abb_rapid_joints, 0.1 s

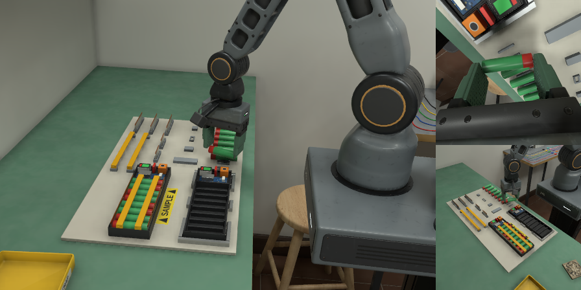R joints 22 20 132 1 27 -94, 368 -122 70, 1 0 -100, 95 -32 0, 64. Torso joints 515. Base. Camera 291 849 559, 8 -89 -45, -99 -11 5
MoveAbsJ [21.7,20.4,132.1,0.7,27.2,-93.9], vmax, fine, tool0;
g_MoveTo 63.9;
Set_torso [514.8];
Set_base [0.0,0.0,0.0];

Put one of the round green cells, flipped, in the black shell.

MoveAbsJ [19.4,18.7,132.9,0.5,28.0,-71.8], vmax, fine, tool0;
g_MoveTo 53.9;
Set_base [0.2,0.0,0.0];
